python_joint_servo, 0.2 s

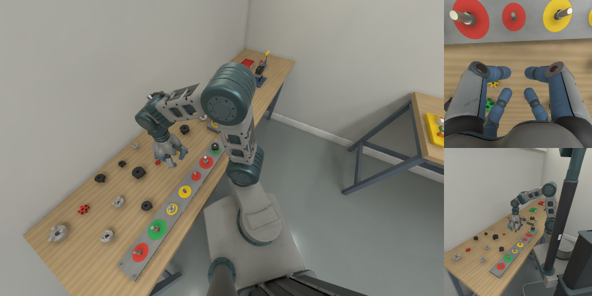R joints -7 -51 7 119 -1 54 -31, 390 292 94, -1 0 -100, 0 100 0, 41, tips 0 -30 158, 29 0 158, 0 30 158, -30 0 157. Torso joints 578. Base. Head -12 56. Camera 9 148 688, 55 -12 -83, -21 -98 0
arm.servo_j([-0.120, -0.897, 0.124, 2.079, -0.012, 0.944, -0.544])
arm.gripper.move(0.041)
arm.move_thumb(0.000, -0.030, 0.158)
arm.move_index(0.029, 0.000, 0.158)
arm.move_middle(0.000, 0.030, 0.158)
arm.move_ring(-0.030, 0.000, 0.157)
torso.move(0.578)
base.move(0.000, 0.000, 0.000)
head.move(-0.215, 0.979)

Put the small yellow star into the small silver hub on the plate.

arm.servo_j([-0.078, -0.810, 0.230, 1.966, 0.002, 0.947, -0.673])
arm.move_thumb(0.000, -0.029, 0.158)
arm.move_index(0.030, 0.000, 0.158)
arm.move_ring(-0.029, 0.000, 0.157)
head.move(-0.212, 0.976)
